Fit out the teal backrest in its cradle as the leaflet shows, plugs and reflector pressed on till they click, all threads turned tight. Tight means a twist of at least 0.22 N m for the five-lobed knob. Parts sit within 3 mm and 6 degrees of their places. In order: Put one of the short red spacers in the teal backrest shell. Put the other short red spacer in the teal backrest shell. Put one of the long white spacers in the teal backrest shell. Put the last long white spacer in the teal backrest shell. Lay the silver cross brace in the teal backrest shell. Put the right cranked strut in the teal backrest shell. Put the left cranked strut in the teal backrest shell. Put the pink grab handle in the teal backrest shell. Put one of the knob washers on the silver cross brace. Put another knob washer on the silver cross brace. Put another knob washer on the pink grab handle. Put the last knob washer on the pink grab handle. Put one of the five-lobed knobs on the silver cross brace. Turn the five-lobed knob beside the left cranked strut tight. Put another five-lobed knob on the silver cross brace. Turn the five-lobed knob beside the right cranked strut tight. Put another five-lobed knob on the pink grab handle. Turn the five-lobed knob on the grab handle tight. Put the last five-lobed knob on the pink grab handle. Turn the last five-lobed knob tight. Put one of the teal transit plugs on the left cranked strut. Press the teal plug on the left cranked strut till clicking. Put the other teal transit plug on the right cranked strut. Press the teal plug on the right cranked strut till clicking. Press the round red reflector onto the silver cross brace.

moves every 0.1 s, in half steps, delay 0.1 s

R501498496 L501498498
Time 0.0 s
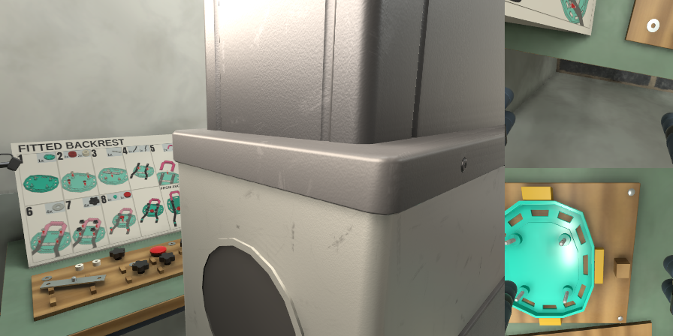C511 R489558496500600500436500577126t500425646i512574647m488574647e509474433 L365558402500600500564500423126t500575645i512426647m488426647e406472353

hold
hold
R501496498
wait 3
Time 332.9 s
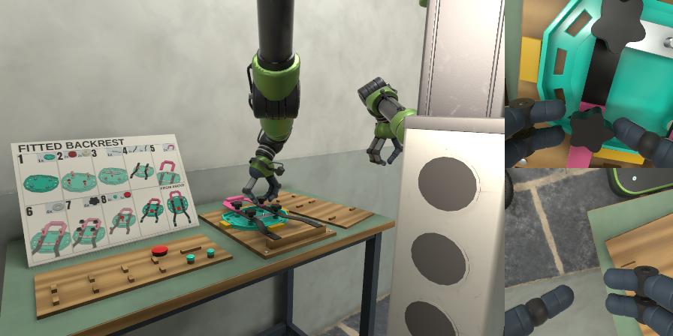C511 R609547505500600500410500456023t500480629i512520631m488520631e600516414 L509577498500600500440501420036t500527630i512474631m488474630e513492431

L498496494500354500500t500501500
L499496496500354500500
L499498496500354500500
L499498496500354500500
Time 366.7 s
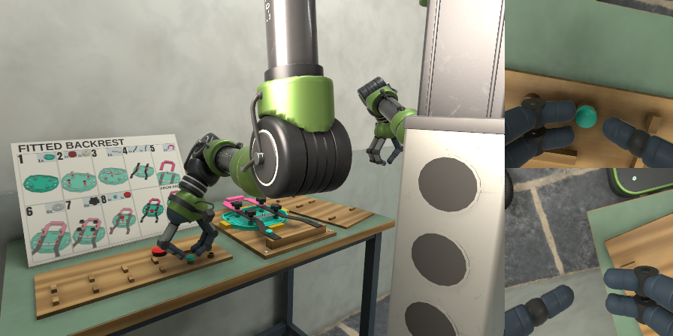C511 R609547505500600500410500456023t500480629i512520631m488520631e600516414 L466584417500600500423500436020t500519629i512482630m488482630e515516351

hold
hold
Lt500496500i500504500m500504500
Lt500495500m500505500
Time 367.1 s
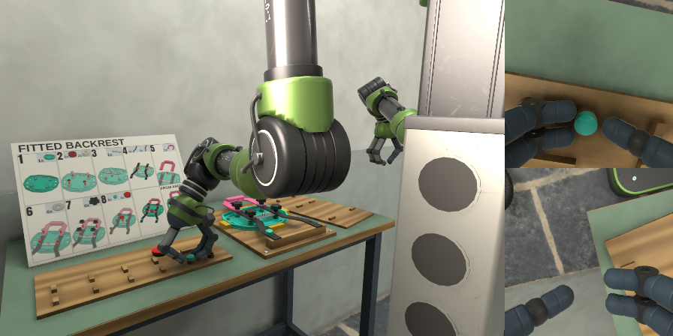C511 R609547505500600500410500456023t500480629i512520631m488520631e600516414 L466585417500600500424500435017t500517629i512483630m488483631e515516351

Lt500495500i500505500m500505500
Lt500495500i500505500m500505500
Lt500497500i500505500m500505500
Lt500499499i500500499m500501499
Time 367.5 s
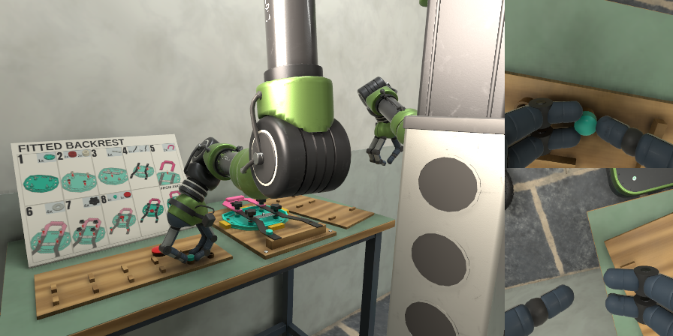C511 R609547505500600500410500456023t500480629i512520631m488520631e600516414 L466585417500600500424500435009t500514630i512487631m488487631e515516351

Lt500497497i500501498m500501498
Lt500495496i500503498m500503498
Lt500495497
L500498500m500504498
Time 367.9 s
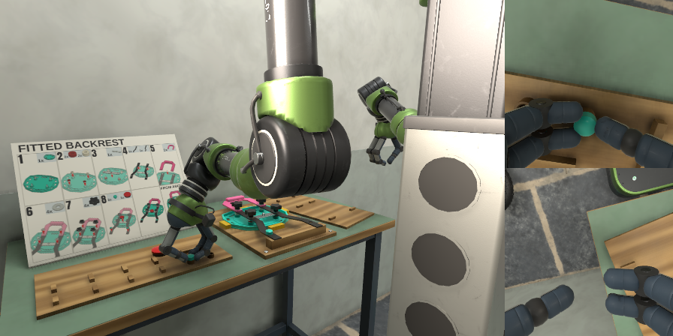C511 R609547505500600500410500456023t500480629i512520631m488520631e600516414 L466585417500600500424500435009t500513628i512487630m488487630e515516351

L500496500
hold
L499496498
hold
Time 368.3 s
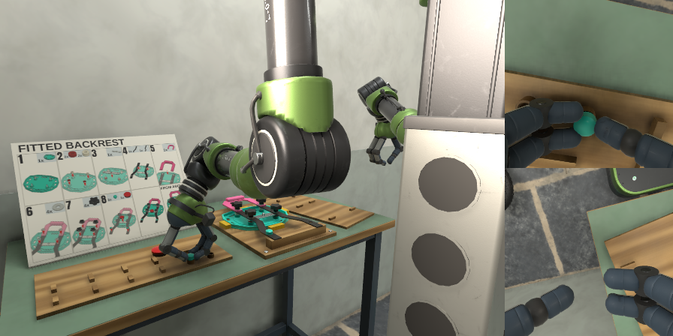C511 R609547505500600500410500456023t500480629i512520631m488520631e600516414 L466585417500600500424500435008t500513628i512487630m488487630e515516351

hold
hold
L507464502500502500500
L519430509500506500500
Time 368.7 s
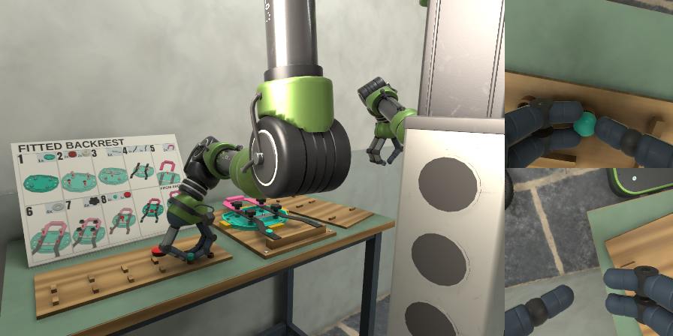C511 R609547505500600500410500456023t500480629i512520631m488520631e600516414 L466584417500600500424500436008t500513628i512487630m488487630e515516351

L555418532500518500500
L595432554500528500500
L627460571500538500500
L642480581500544500500
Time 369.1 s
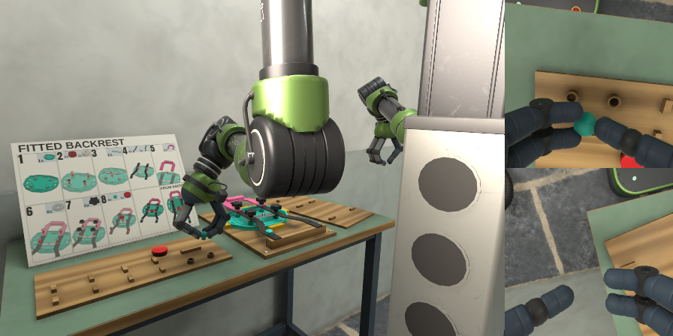C511 R609547505500600500410500456023t500480629i512520631m488520631e600516414 L481572426499600500414499449008t500513628i512487630m488487630e511516350

L647494584503548497500
L650500585505550496500
L652502585505550494500
L652500587503550495500
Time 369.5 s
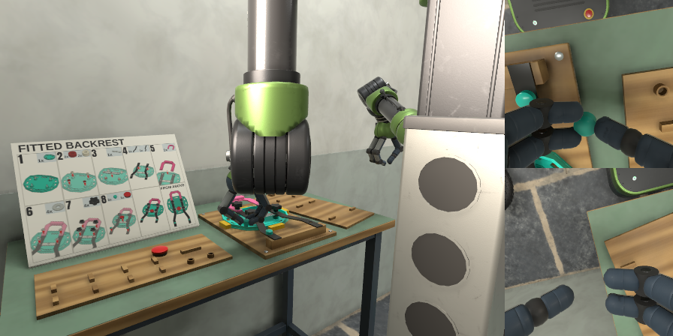C511 R609547505500600500410500456023t500480629i512520631m488520631e600516414 L503571439499600501404500472008t500513628i512487630m488487630e506517358

L654500586499546498500
L652500587496542501500t500496499i500504498
L645502583496540501500
L633506576498538501500
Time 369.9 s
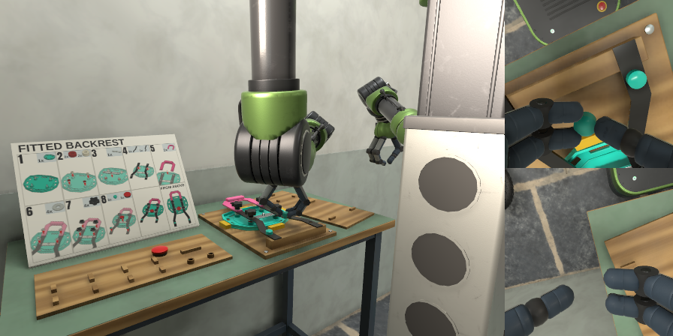C511 R609547505500600500410500456023t500480629i512520631m488520631e600516414 L528572453499600500400499497008t500513629i512487630m488487630e511517375

L599522554499530498500
L561536532501520498500
L529534512
hold
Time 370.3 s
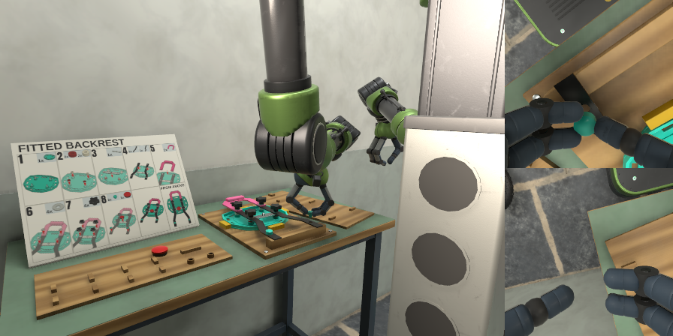C511 R609547505500600500410500456023t500480629i512520631m488520631e600516414 L541576461499600499401499511008t500513629i512487630m488487630e517516384

hold
hold
hold
L498500499
L495502497
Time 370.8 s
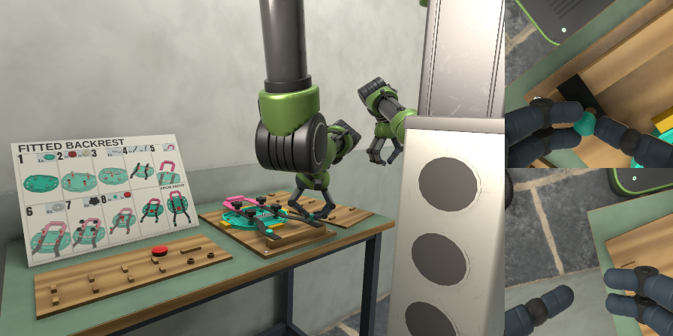C511 R609547505500600500410500456023t500480629i512520631m488520631e600516414 L542577461500600500401500511008t500513629i512487630m488487630e517515384

L493504496
L493506496
L495510497
L498512499
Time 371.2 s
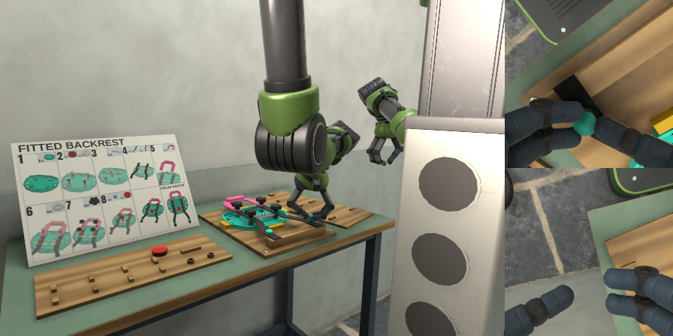C511 R609547505500600500410500456023t500480629i512520631m488520631e600516414 L541578461500600500401500511008t500513629i512487630m488487630e517516384

L499514498
L501512498
L501512498
L499498498
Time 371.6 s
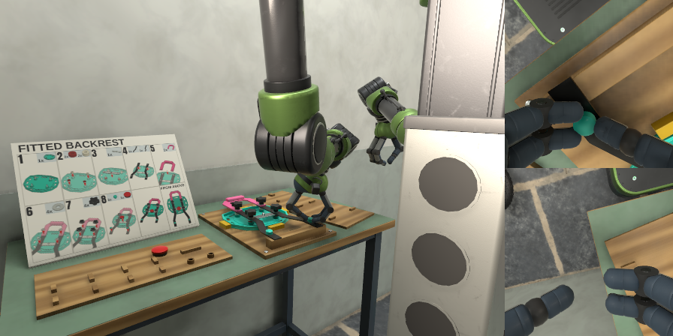C511 R609547505500600500410500456023t500480629i512520631m488520631e600516414 L541580461500600500401500511008t500512628i512487630m488487630e517515384

hold
hold
hold
hold
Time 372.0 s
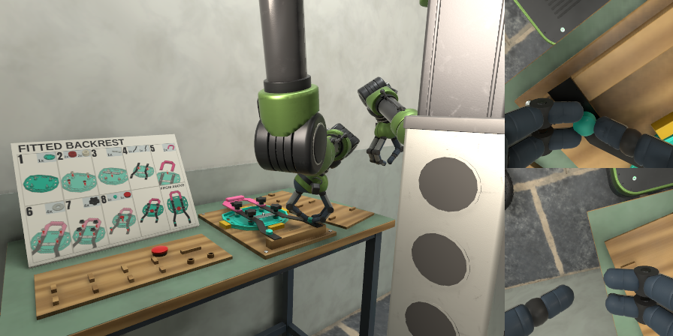C511 R609547505500600500410500456023t500480629i512520631m488520631e600516414 L541580461500600500401500511008t500512629i512487630m488487630e517516384

hold
Lt500498499i500502499m500502499
Lt500499500i500501500m500501500
Lt500501500i500499500m500499500
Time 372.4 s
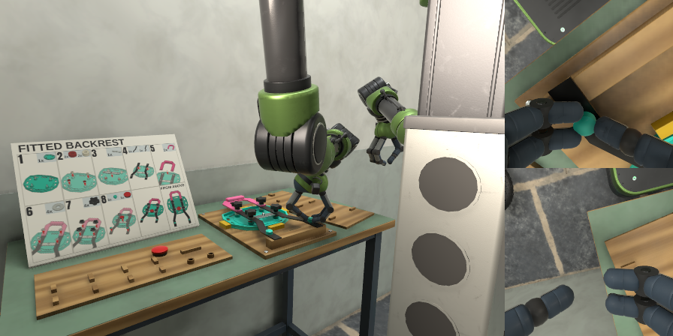C511 R609547505500600500410500456023t500480629i512520631m488520631e600516414 L541579461500600500401500511009t500513629i512487630m488487630e517516384

Lt500503500i500497500m500497500
Lt500504500i500496500m500496500
Lt500507500i500494500m500494500
Lt500507500
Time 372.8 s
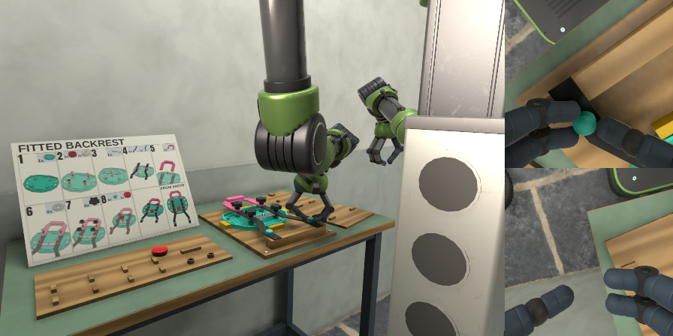C511 R609547505500600500410500456023t500480629i512520631m488520631e600516414 L541579461500600500401500511015t500516629i512483630m488484630e517516384

Lt500506500i500498500
Lt500502500
hold
L505490496t500499500
L515474496
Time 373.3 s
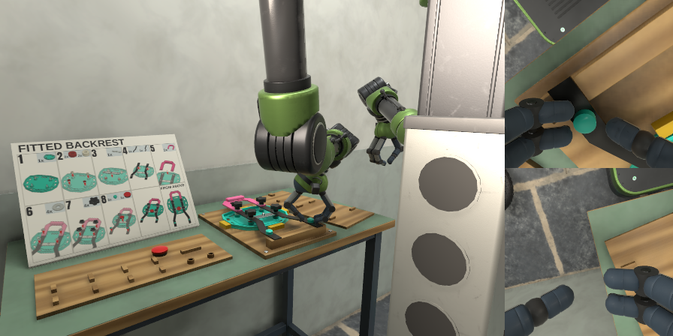C511 R609547505500600500410500456023t500480629i512520631m488520631e600516414 L541579461500600500401500511025t500522629i512480630m488480630e517516384

L526468495
L530482495
L526500495
L516512497
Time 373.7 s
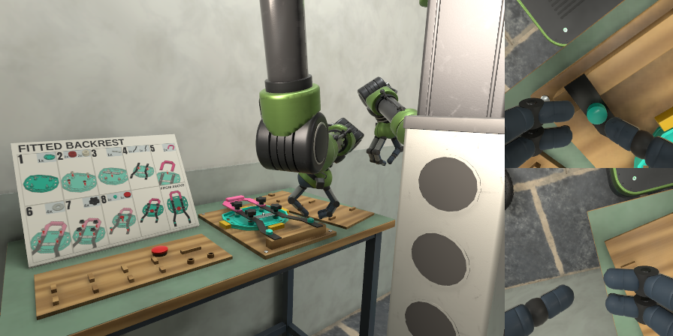C511 R609547505500600500410500456023t500480629i512520631m488520631e600516414 L545576461500600500401500511024t500521629i512480630m488480630e519515385

L506514498
L499514498
L499514496t500500501
L499518496t500501502
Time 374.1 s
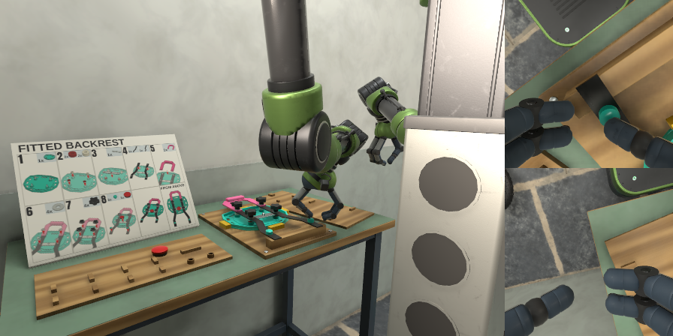C511 R609547505500600500410500456023t500480629i512520631m488520631e600516414 L546577461499600500401499511022t500520627i512480630m488480630e519515385

L501522496
L501524496t500502503
L501526496t500503505
hold
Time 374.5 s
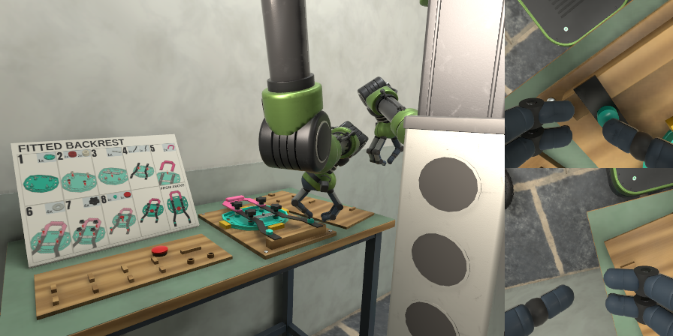C511 R609547504500600500410500456023t500480629i512520631m488520631e600516414 L546578461499600501401499511022t500519626i512480630m488480630e519515386

Lt500504506
Lt500505507
Lt500505508
hold
L503522495t500506508
L503510495t500507508
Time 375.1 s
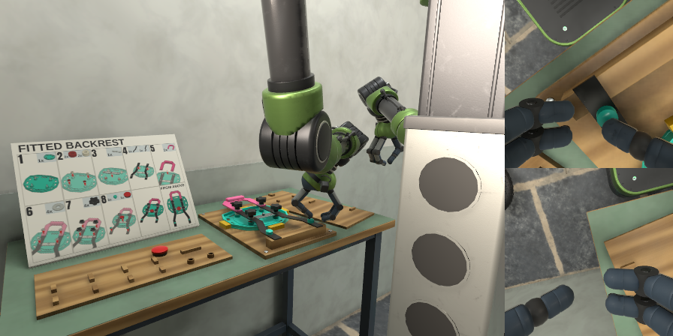C511 R609547504500600500410500456023t500480629i512520631m488520631e600516414 L545578461498600501401498511021t500519627i512480630m488480630e519515386

L499494496t500511508i500496500m500496500
L480478489497504497500t500519507i500490500m500491500
L451464481499506498500t500520505m500491500
L408464469499510498500t500512500
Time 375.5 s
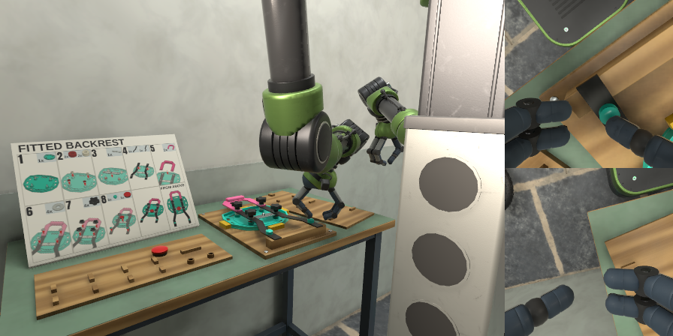C511 R609548505500600500410500456023t500480629i512520631m488520631e600517415 L545576460499600500401499512040t500531634i512474630m488475631e518516383

L371476456501514498500t500498496i500498500
L347490447499518498500t500493495
L338498445500518500500
L338498445501520502500t500497498
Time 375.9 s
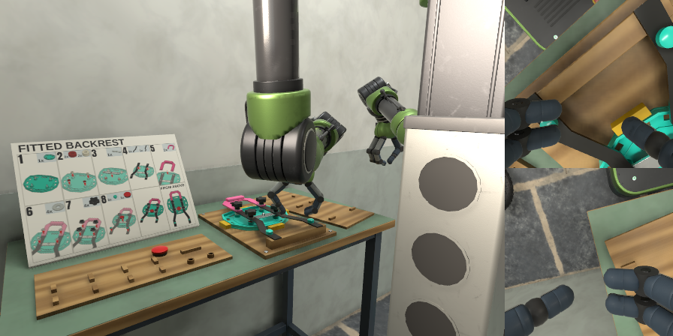C511 R609547505500600500410500456023t500480629i512520631m488520631e600517414 L524572454501600500402501520045t500533631i512471630m488470631e508518368

L339500447501520502500
L339500447501520502500
L339500447501518502500
L336500446501518502500
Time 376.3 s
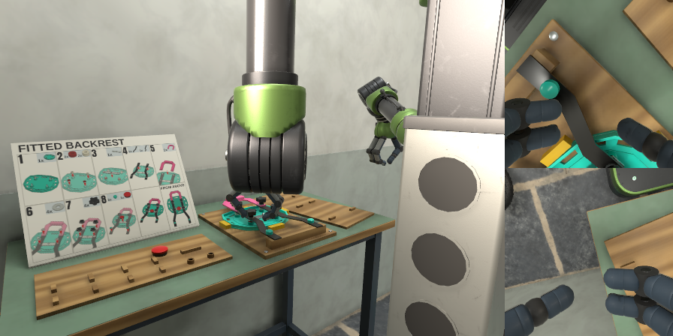C511 R609547505500600500410500456023t500480629i512520631m488520631e600516415 L496572445501600499405501531043t500531629i512471630m488470631e507517352

L336500446501518502500
L336500446501520502500
L339500447501520504500
L348508451501518504500
